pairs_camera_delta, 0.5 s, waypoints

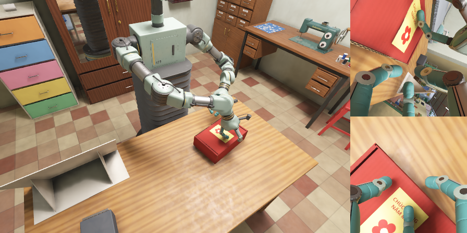R 313 99 983, 40 67 63, -52 73 -44, 58, tips 0 -38 147, 32 19 147, -31 18 146. L 230 -22 1057, -36 89 -28, 55 -3 -83, 23, tips 0 19 146, 17 -10 146, -17 -10 146. Base. Camera 876, 1 -70 -71

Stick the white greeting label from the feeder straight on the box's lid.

R: position x=+0 y=+3 z=+2 rotation rx=+0.1 ry=+0.1 rz=+0.0 grip=+8 thumb thumb_x=+0 thumb_y=+0 thumb_z=+0 index index_x=+0 index_y=+0 index_z=+0 middle middle_x=-9 middle_y=+6 middle_z=+2 | L: position x=+61 y=-66 z=+27 rotation rx=+0.0 ry=+0.1 rz=+0.2 grip=-1 thumb thumb_x=+0 thumb_y=-1 thumb_z=+0 index index_x=-1 index_y=+0 index_z=+0 middle middle_x=+0 middle_y=+0 middle_z=+0 | base forward=+0 left=+0 turn_left=+0.0
